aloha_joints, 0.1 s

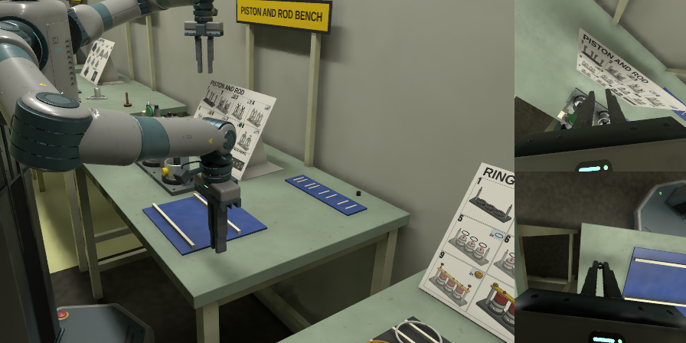R joints 73 64 -92 111 77 -76 22, 524 -385 63, 1 0 -100, -45 89 0, 12. L joints 115 66 -102 117 104 -95 123, 499 382 327, 0 -1 -100, 96 -29 0, 26. Torso joints 805. Base. Camera 515 -1264 604, 10 92 -38, 99 -10 1
[2.006, 1.160, -1.782, 2.037, 1.811, -1.656, 2.150, 0.20, 1.281, 1.114, -1.605, 1.933, 1.339, -1.334, 0.378, 0.10, 0.805, 0.000, 0.000, 0.000]

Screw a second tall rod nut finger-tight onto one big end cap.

[2.006, 1.160, -1.782, 2.037, 1.810, -1.656, 2.149, 0.20, 1.346, 1.071, -1.597, 2.043, 1.364, -1.420, 0.170, 0.00, 0.805, 0.000, 0.000, 0.000]
